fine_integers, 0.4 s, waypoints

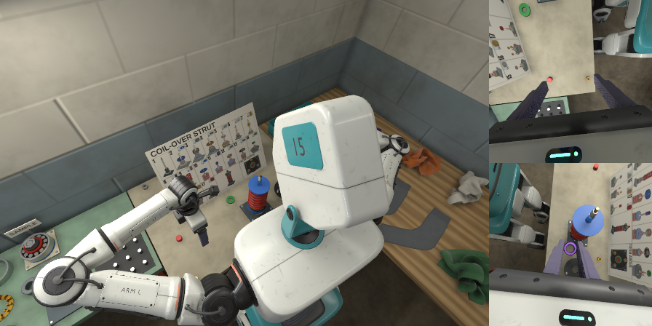R 335 -180 1042, -1 42 -91, 100 3 0, 28. L 309 206 1028, 0 0 -100, -99 -10 0, 106. Base. Camera -60 246 1856, 52 -31 -80, -50 -87 2
33549,-17996,104207,-19450,-20106,-4332,2799,30949,20623,102761,23290,-21021,-28,10569,0,0,0

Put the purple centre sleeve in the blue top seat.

36056,-15411,108555,-20114,-19549,-4423,1729,30994,20613,102748,23285,-21016,-23,10569,0,1,0
